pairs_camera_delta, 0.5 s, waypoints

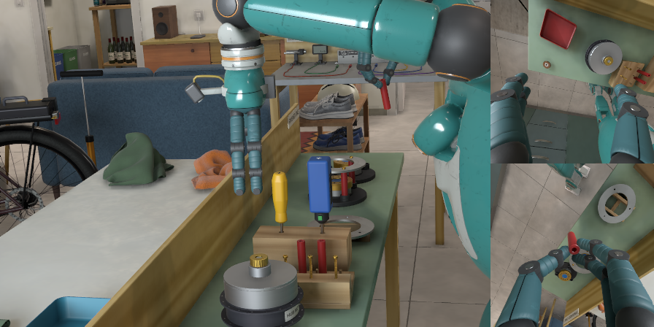R 310 -190 1813, 17 95 27, -90 26 -35, 4, tips 0 -11 145, 12 15 147, -12 6 143. L 9 8 1140, 7 96 26, 7 -26 96, 126, tips 0 75 145, 12 -74 147, -12 -74 147. Base. Camera 637, -7 -96 -26

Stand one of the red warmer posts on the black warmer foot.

R: position x=+13 y=+4 z=+104 rotation rx=+1.0 ry=+6.4 rz=-0.5 grip=-4 thumb thumb_x=+0 thumb_y=+7 thumb_z=-3 index index_x=+0 index_y=-13 index_z=-5 middle middle_x=+0 middle_y=+0 middle_z=+0 | L: position x=+0 y=+0 z=+0
